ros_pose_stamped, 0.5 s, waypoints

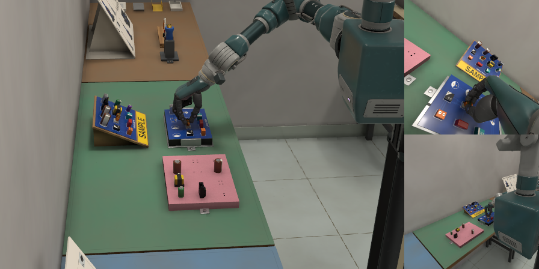R 493 -295 54, 0 0 -100, 100 -1 0, 4, tips 15 36 124, 23 55 126, 7 56 125, -10 42 56, -22 42 51. Base. Camera 576 1558 954, -6 -89 -46, -100 6 3
pose: {position: {x: 0.4934, y: -0.2949, z: 0.0536}, orientation: {x: 0.710, y: 0.704, z: 0.002, w: 0.000}}
gripper: {position: 0.0045}
thumb: {thumb_x: 0.0148, thumb_y: 0.0363, thumb_z: 0.1236}
index: {index_x: 0.0232, index_y: 0.0550, index_z: 0.1258}
middle: {middle_x: 0.0065, middle_y: 0.0565, middle_z: 0.1246}
ring: {ring_x: -0.0103, ring_y: 0.0420, ring_z: 0.0563}
little: {little_x: -0.0218, little_y: 0.0418, little_z: 0.0513}
base: {forward: 0.0000, left: 0.0000, turn_left: 0.000}

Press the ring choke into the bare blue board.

pose: {position: {x: 0.4914, y: -0.2957, z: 0.0457}, orientation: {x: 0.711, y: 0.704, z: -0.001, w: -0.001}}
gripper: {position: 0.0000}
thumb: {thumb_x: 0.0171, thumb_y: 0.0556, thumb_z: 0.1154}
index: {index_x: 0.0210, index_y: 0.0436, index_z: 0.1214}
middle: {middle_x: 0.0058, middle_y: 0.0477, middle_z: 0.1206}
ring: {ring_x: -0.0105, ring_y: 0.0422, ring_z: 0.0561}
little: {little_x: -0.0211, little_y: 0.0410, little_z: 0.0520}
base: {forward: 0.0000, left: -0.0001, turn_left: 0.000}
